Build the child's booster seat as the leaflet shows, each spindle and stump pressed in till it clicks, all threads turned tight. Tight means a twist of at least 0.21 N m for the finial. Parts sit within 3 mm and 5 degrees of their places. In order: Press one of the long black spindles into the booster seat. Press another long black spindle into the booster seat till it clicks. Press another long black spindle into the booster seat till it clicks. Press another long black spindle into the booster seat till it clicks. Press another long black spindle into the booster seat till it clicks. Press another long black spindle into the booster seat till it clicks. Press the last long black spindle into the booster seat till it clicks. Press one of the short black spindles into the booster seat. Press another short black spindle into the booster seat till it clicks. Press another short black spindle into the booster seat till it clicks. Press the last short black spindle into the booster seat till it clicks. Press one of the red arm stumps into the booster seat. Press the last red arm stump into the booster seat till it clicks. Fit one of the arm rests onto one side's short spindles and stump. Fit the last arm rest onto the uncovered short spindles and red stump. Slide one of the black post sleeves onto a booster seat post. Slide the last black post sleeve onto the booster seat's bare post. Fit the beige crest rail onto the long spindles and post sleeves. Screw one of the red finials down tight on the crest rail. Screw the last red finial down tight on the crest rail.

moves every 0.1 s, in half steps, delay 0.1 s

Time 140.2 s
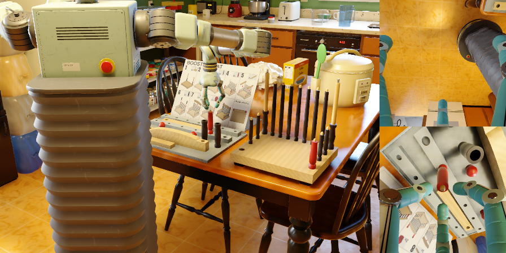C521 R512641667500600500401500511034t500475646i522513646m479512647e551566610 L355564691500600500600500497142t500582647i571459647m429459647e307518641

hold
R499514498
R499530498
R497544497
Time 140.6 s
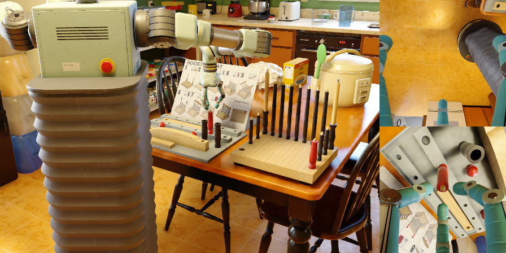C521 R512643667500600500401500511034t500475646i522513646m479512647e550567610 L355564691500600500600500497142t500582647i571459647m429459647e307518641

R499546498t500504500i497498500m503498500
R500536497t500511500i491494500m509495500
R500524497t500507497i491495496m509495496
Rt500502500i499499500m502499500
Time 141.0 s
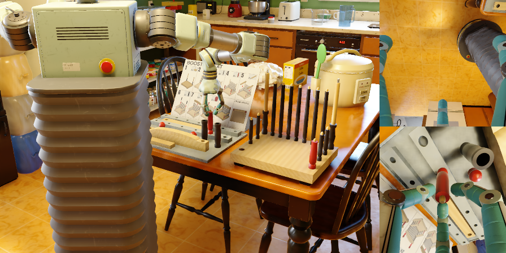C521 R512649667500600500401500511022t500482646i517510646m483510647e549570610 L355564691500600500600500497142t500582647i571459647m429459647e307518641

Rt500502499i497498499m503498499
Rt500514495i483491492m517491492
R497496497t500525486i470483479m530483478
R497476497t500528483i467481473m533481472
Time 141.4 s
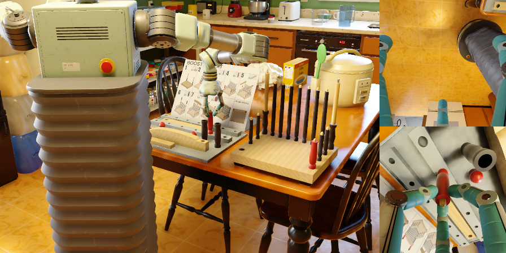C521 R512650667500600500401500511016t500484645i514508645m487508645e549571610 L355564691500600500600500497142t500582647i571459647m429459647e307518641

R500450494
R511418485t500526483m532481473
R525402468
R551406439
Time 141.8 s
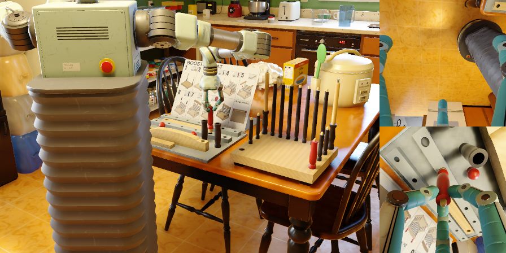C521 R514640666500600500401500511015t500485645i514509645m487508645e552566608 L355564691500600500600500497142t500582647i571459647m429459647e307518641

R574424411
R592450389
R600472377
R600488371
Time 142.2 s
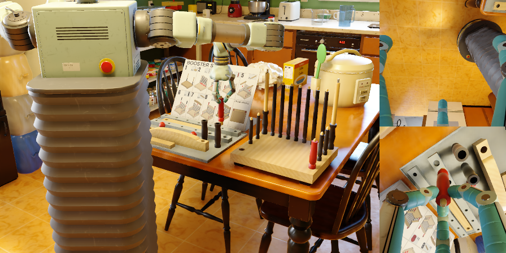C521 R525631652500600500401500511015t500485645i514509645m487508645e558558594 L355564691500600500600500497142t500582647i571459647m429459647e307518641

R592498367
R566502361
R536504357
R509510359e492438394
